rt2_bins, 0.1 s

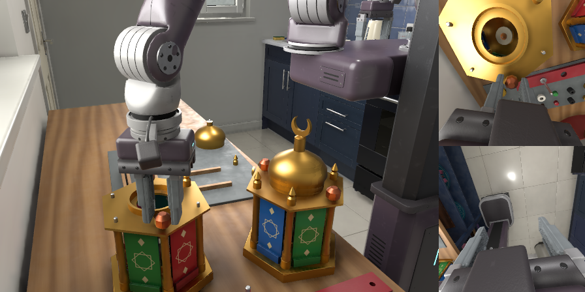R 329 -248 328, 0 0 -100, 0 -100 0, 94. L -167 599 176, 1 -1 -100, -48 -88 0, 30. Base. Camera -602 691 464, 85 -36 -39, -39 -92 0

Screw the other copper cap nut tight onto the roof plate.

0 128 128 128 128 128 128 0 128 128 128 128 128 169 173 128 128 128
